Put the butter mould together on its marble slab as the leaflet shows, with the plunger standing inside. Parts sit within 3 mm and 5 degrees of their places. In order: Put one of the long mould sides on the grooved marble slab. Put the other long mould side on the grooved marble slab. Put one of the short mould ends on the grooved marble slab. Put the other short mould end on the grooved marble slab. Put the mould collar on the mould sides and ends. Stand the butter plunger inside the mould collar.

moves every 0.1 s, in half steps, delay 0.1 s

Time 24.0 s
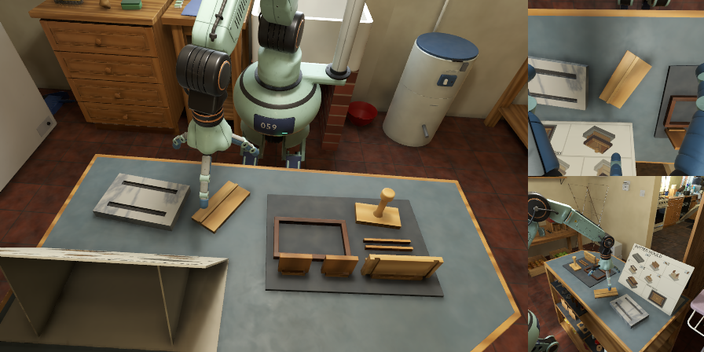C547 R470630378495600504583507445142t500392628i594554630m406554630e500519442

R478574514504500505500
R494566505
R498550501
R500524500
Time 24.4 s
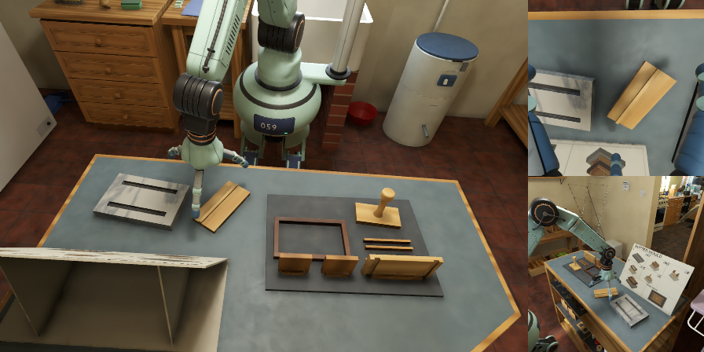C547 R467644380493600506583509445142t500392628i594554630m406554630e497524436

R500508500
R500500500
hold
R500502500
R500518500
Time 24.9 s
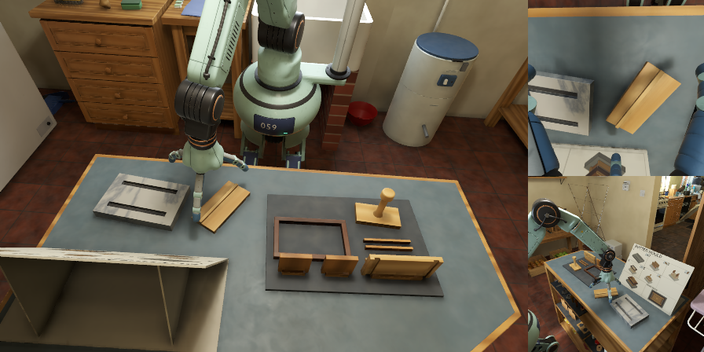C547 R467645380493600506583509445142t500392628i594554630m406554630e497524436

R500536500499502498500
R498546501
R498544501497502500500
R500540500
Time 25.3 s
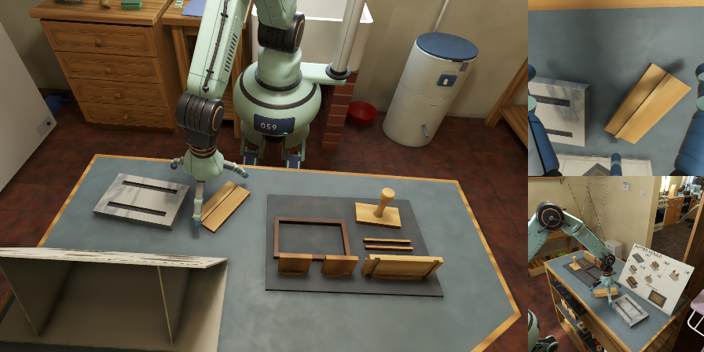C547 R466654380493600505583508444142t500392628i594554630m406554630e495528432

R500532500
R500518500
R500506500
hold
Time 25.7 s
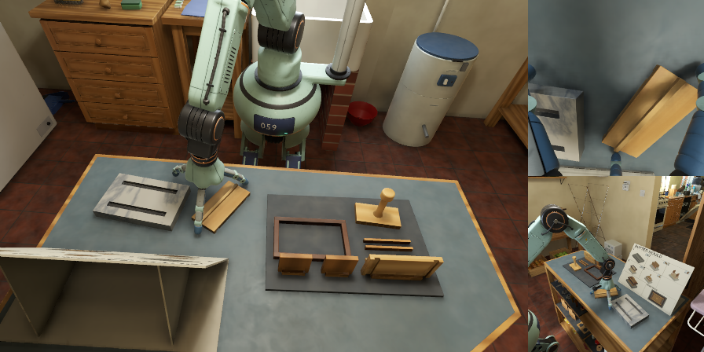C547 R466658380493600504582508444142t500392628i594554630m406554630e494531430

Rt500506505i494496504m506497504
Rt500512510i489493508m511493508
Rt500512510i489493509m511493509
Rt500512509i490494508m510494508
Rt500511508i489494509m511494509
